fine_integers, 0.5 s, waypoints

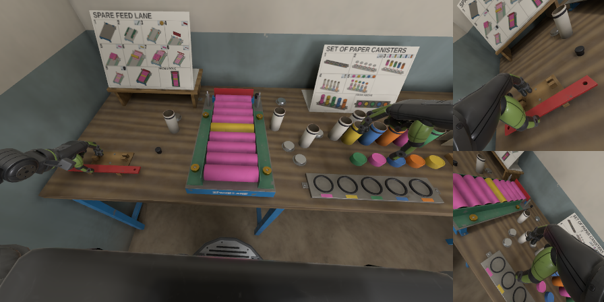R 361 -349 293, 0 0 -100, 91 41 0, 70, tips 15 4 124, 24 89 125, 6 90 125, -10 40 66, -21 39 59. L 392 509 79, 10 0 -99, -99 -1 -10, 52, tips 15 -13 125, 23 -80 125, 7 -80 125, -10 -40 66, -21 -39 60. Base. Head 3 55. Camera 93 4 608, 57 3 -82, 5 -100 0
36107,-34928,29337,-17002,-26397,-22,7044,1488,390,12445,2360,8915,12524,598,8954,12531,-977,4041,6647,-2091,3883,5949,39183,50928,7888,-21773,21602,-1127,5189,1524,-1339,12452,2346,-8033,12541,659,-8023,12518,-1003,-4041,6610,-2122,-3917,5952,0,0,0,513,9579

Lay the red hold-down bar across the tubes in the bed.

36106,-34922,29339,-17001,-26399,-8,7075,1444,380,12447,2354,8968,12513,595,8929,12536,-986,4010,6604,-2059,3886,5965,39169,50801,5339,-21772,21605,-1127,4008,1524,-1939,12452,2345,-7421,12545,657,-7403,12519,-988,-4040,6653,-2064,-3876,5926,-6,-12,0,514,9574
